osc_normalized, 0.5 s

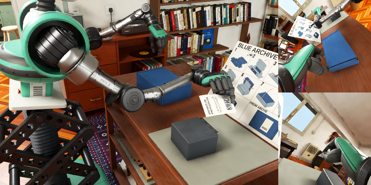R 575 -434 884, -16 -83 -53, -10 -52 85, 0, tips 15 46 122, 17 56 124, 6 45 63, -10 43 56, -22 41 51. L 588 116 905, -1 0 -100, -17 98 0, 17, tips 15 -24 124, 15 -70 125, 6 -44 74, -10 -40 66, -21 -39 60. Base. Camera -4 -962 1298, 37 81 -46, 91 -42 -2

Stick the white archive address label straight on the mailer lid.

[0.009, 0.046, 0.021, 0.013, 0.011, 0.110, 1.00, 0.000, 0.000, 0.000, 0.000, 0.000, 0.000, 0.000, 0.000, 0.000, 0.000, 0.000, 0.000, 0.000, 0.000, 0.000, 0.000, 0.000, 0.000, 0.000, 0.000, 0.000, 0.64, 0.000, 0.000, 0.000, 0.000, 0.000, 0.000, 0.000, 0.000, 0.000, 0.000, 0.000, 0.000, 0.000, 0.000, 0.000, 0.000, 0.000, 0.000]
